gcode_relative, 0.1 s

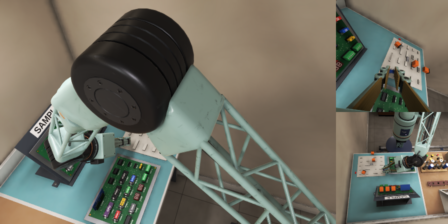R 736 -292 64, -12 -64 -76, -94 -17 29, 18. Camera 388 162 907, 20 -60 -77, -95 -31 -1

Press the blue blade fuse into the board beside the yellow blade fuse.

G91 G1 X-3.0 Y4.2 Z0.4 A2.9 B4.7 C2.6 S9.8
